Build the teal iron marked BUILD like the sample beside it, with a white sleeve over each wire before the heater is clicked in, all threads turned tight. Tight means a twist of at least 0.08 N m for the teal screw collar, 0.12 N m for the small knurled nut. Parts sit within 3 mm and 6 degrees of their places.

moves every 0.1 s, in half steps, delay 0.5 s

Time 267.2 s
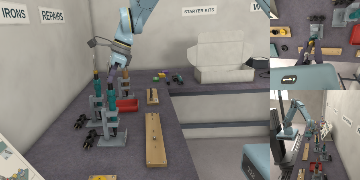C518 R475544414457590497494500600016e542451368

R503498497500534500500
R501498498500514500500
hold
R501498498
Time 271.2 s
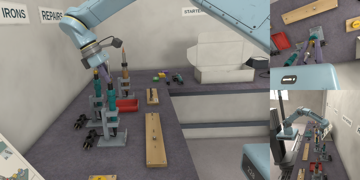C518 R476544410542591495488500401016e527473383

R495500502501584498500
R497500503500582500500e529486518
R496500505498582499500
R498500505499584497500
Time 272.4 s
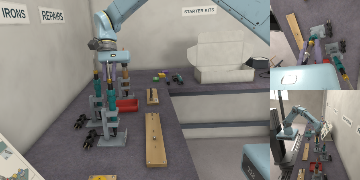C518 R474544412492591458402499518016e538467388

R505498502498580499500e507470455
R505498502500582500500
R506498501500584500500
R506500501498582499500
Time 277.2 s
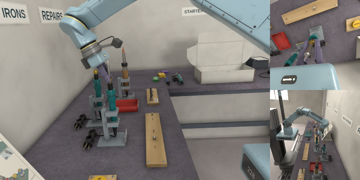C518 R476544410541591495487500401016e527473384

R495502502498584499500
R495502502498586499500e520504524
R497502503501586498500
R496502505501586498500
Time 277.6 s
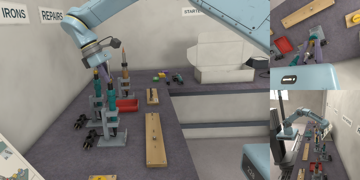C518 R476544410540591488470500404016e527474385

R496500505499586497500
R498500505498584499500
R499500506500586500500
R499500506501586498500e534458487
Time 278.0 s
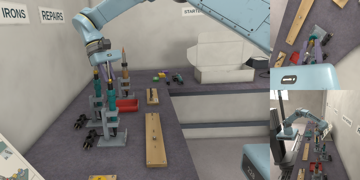C518 R475544411525591466420499440016e529475389

R502500505499584497500
R502500505498586499500
R502500505501588498500
R504500506499586497500
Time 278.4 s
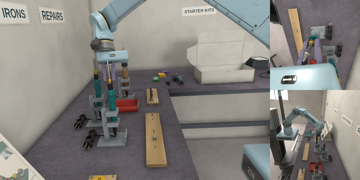C518 R474544412499590457400499500016e536471390

R505500504499584497500
R505500502500584500500
R505500502500576500500
R505500502498562499500
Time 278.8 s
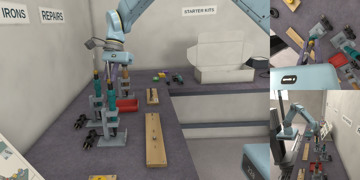C518 R474544413473590466421500561016e542461386

R504500500498552499500
R504500500498546499500
R504500500501544498500
R503500499501540498500
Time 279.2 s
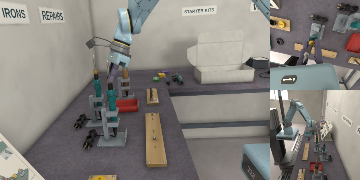C518 R475544414458590488472500596016e544453375

R501500498500532500500
R500500500500524500500
R500500500500514500500
hold
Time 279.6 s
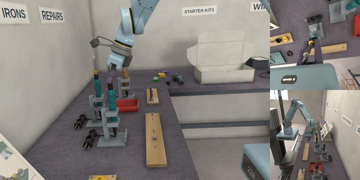C518 R475544414457590504511501599016e543450367

R500500500500502500500
hold
hold
R500500500500510500500
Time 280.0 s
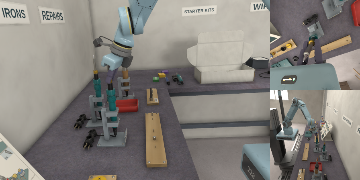C518 R476544414460590513532501595016e540449360

R500500500500522500500e493500486
R501500498500526500500
R501500498499526502500
R501500498499524502500
R500500500498520499500
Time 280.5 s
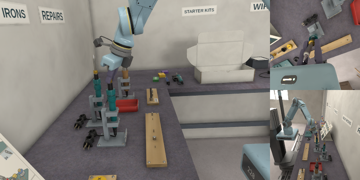C518 R476544414460590514535501594016e540449359

R500500500498512499500
hold
hold
R500500500500502500510
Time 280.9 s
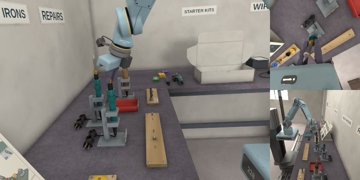C518 R476544414462590520549501587016e538449355

hold
hold
hold
hold
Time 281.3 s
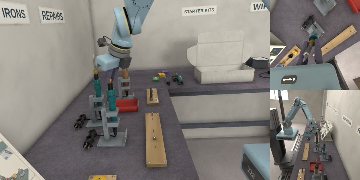C518 R476544414465591523557501582016e536449353

hold
R512496492
R529490484
R545474472503500503503
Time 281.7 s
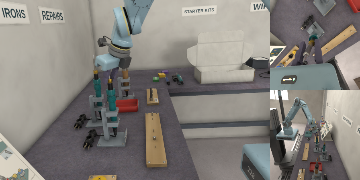C518 R477544414465591523558501582026e536449352

R553458465506500507507
R557438462510500513500
R550430466512500516500
R541440472511500516503
R529456480506500511500
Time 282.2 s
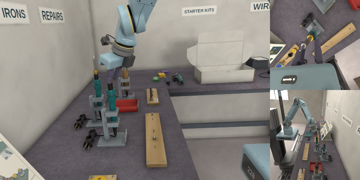C518 R481543412465590524558501582026e538447351

R515478491
R503494497502500501500
hold
hold
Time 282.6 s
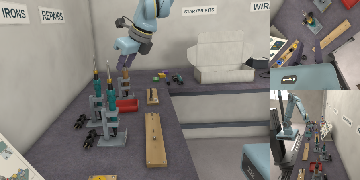C518 R492529404455584530557501582035e557437344

hold
hold
hold
hold
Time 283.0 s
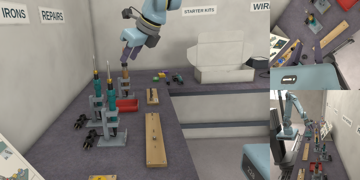C518 R495525402452582532557501582036e566434341

hold
hold
hold
hold
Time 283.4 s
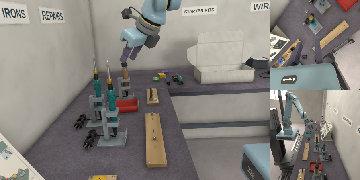C518 R495525402452582532557501582036e565434341

hold
hold
hold
hold
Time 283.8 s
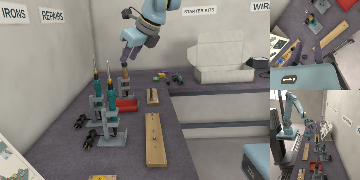C518 R495525402452582532557501582036e565434341

done
